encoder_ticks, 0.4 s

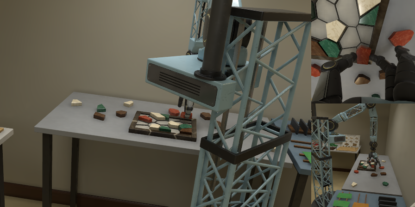R joints 41 55 1 122 -15 0 16, 455 -328 70, 4 -2 -100, 74 -67 5, 35, tips 0 -30 176, 30 97 176, 0 28 178, -30 95 176. Torso joints 733. Base. Camera -647 968 681, 68 -66 -33, -67 -74 11
2510,2673,2056,3438,1883,2049,2231,35,0,-30,176,30,97,176,0,28,178,-30,95,176,733,0,0,2048

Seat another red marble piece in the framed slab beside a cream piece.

2495,2695,2043,3427,1888,2038,2234,20,0,-22,174,30,97,176,0,16,175,-30,95,176,733,0,0,2048
